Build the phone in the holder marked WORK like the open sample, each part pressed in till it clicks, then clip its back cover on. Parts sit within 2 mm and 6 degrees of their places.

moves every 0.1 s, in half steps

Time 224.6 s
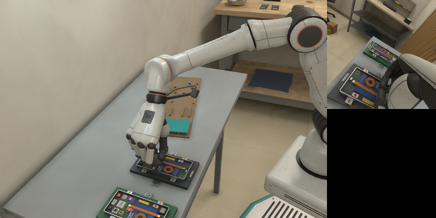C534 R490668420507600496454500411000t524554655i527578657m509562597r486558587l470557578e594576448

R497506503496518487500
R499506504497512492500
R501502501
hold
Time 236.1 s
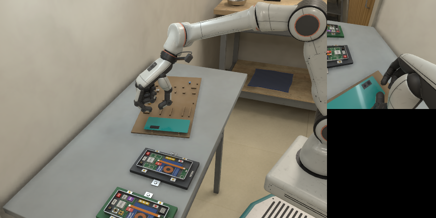C534 R486660481506598483404501471010t524544654i525589656m509562605r486557594l470555585e602574461

R494504602508534503500
R494506602508534503500
R496508598507534501500
R494512593507534501500
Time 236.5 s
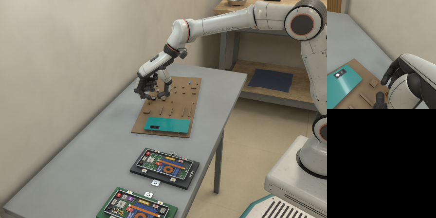C534 R484661503501599486400501497010t524544654i525589656m509562605r486557594l470555585e602575465

R494514582508532503500
R496516569508530503500
R499516547507524501500
R499516530506518500500
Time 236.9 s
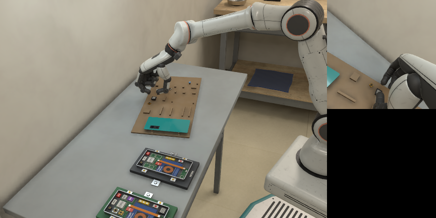C534 R483665519498599490402500520010t524544654i525589656m509562605r486557594l470555585e600576468

R500514514
R500512503503502500500
R501506499
hold
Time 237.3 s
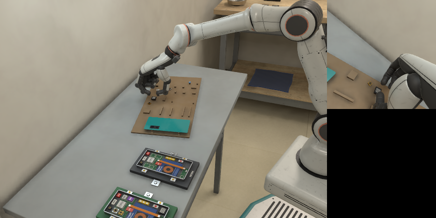C534 R482668520498600491403500522010t524544654i525589656m509562605r486557594l470555585e600576468

hold
R501504493
R500510489501500501500
R501512490
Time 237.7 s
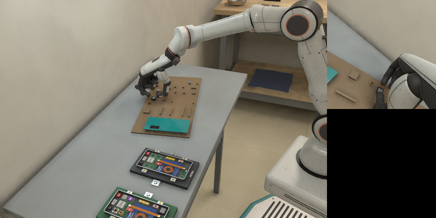C534 R482669519497600492403499522010t524544654i525589656m509562605r486557594l470555585e600576468

R501508496
R501506499
R501504499
hold
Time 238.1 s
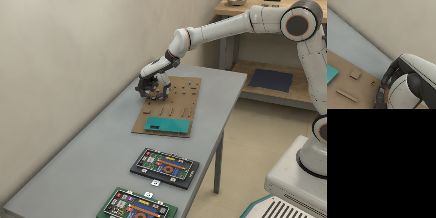C534 R482671519497600492403499522010t524544654i525589656m509562605r486557594l470555585e600576468

hold
R503498500t500503500i500498500
Rt500505500i500496500
hold
Rt500503500i500495500
Rt500502500i500495500
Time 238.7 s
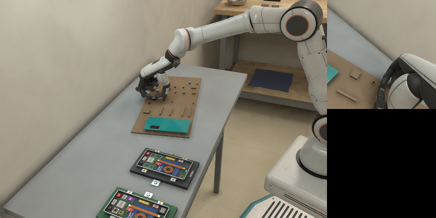C534 R482671519497600492403499522003t524549654i525585656m509562605r486557594l470555585e600576468

Rt500502500i501495500
Rt500500499i500499499m500500499r500500499l500500499
Ri500499498m500500496r500500496l500500497
R503498500t500503498i500497498m500499495l501500496
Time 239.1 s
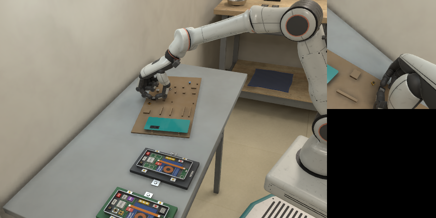C534 R482671519497600492403499522003t524548654i525584657m509562604r486557593l470555584e600576468

R503490500t500503499m500500495r500500496
R503482497m500500496r500501496l501501497
R507472479500502500500m500501497
R514468458500504500500m500500498r500501497l500501498
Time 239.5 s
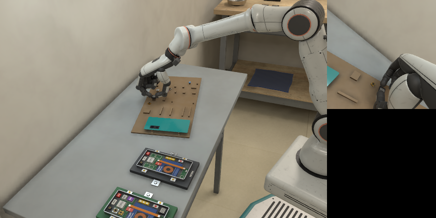C534 R482668517497600492403499523003t524548654i525584657m509562598r486558588l470556579e601575466

R523466432500506500500
R528470412501506499500
R531476398501506499500
R534482395499506499500
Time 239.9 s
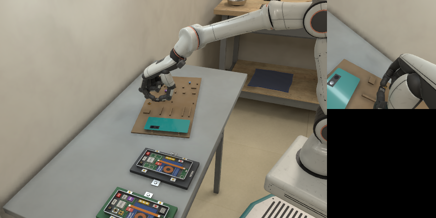C534 R488662499497600493404499528003t524548654i525584657m509562597r486558586l470557578e612569456

R534486395499506499500
R532490394499504499500
R532492394499504499500
R532494394499506499500
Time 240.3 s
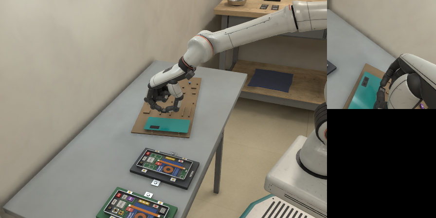C534 R494660476496600493405499532003t524548654i525584657m509562597r486558586l470557578e625566448

R534496392499506499500
R534498392499504499500
R532500394497504497500
R532504394497506497500
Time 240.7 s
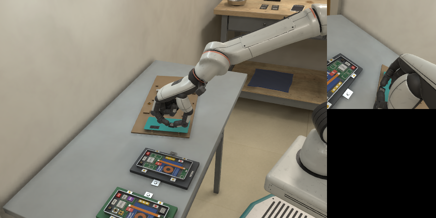C534 R501659453496600493407499536003t524548654i525584657m509562597r486558586l470557578e635566445

R532508394499506499500
R532510397499506499500
R531514401496506499500
R528518409496506499500
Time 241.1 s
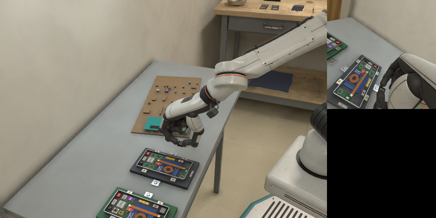C534 R508662431495600493409499541003t524548654i525584657m509562597r486558586l470557578e639566446

R523520426
R517522449499504499500
R508520475
R504516493
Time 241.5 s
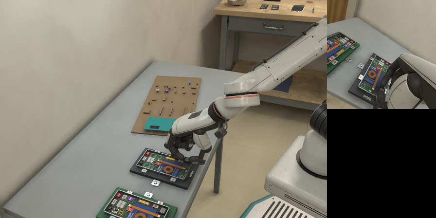C534 R511666419495600493410499544003t524548654i525584657m509562597r486558586l470557578e637566446

hold
hold
R500498503499500499500
hold
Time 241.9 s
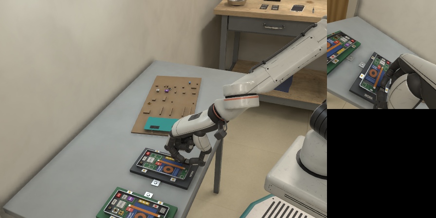C534 R512667419496600492410500544003t524548654i525584657m509562597r486558586l470557578e637566446

hold
hold
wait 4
R501504504496500501500
R501510504493500504500
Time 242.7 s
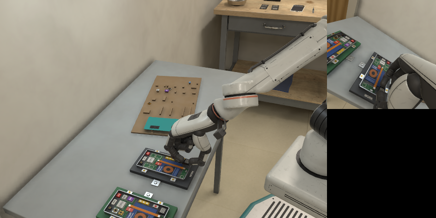C534 R511668419496599491410500544003t524548654i525584657m509562597r486558586l470557578e637566446

R501510501494500503500
hold
R501500501
hold
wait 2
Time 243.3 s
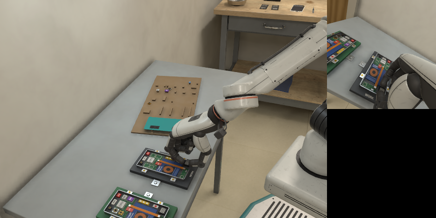C534 R511669419495599489410500544003t524548654i525584657m509562597r486558586l470557578e637566446

Rt501501500i500499500
Rt500501500i500499500
Rt500499500i500501500
Rt500498500i500502500
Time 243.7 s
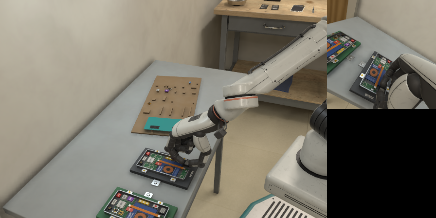C534 R511669419495599489410500544004t524548655i525584657m509562597r486558586l470557578e637566446

Rt500497500i500503500
Rt500498500m500500503r500500503l500500502
hold
Rm500500506r500499506l500500502
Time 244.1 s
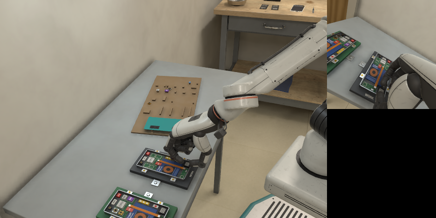C534 R511669419495599489410500544007t524546655i525587657m509562600r486558589l469557580e637566446

R501494501m500500503r500500503l500500502
R501488501m500500503r500500503l500500502
R499480513500502500500m499500503r500500502l500500502
R490476533500504500500l501500502
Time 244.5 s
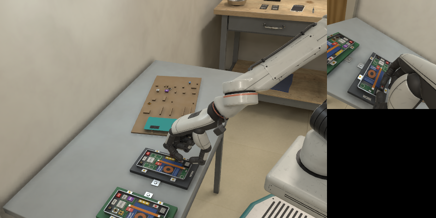C534 R511667420494599489410500544007t524546655i525587657m509562604r486557593l469557582e638566446

R482474555500506500500
R476476578500506500500m500500501l501499501
R470480595501508499500l500499501
R468486600503508500500l500499501
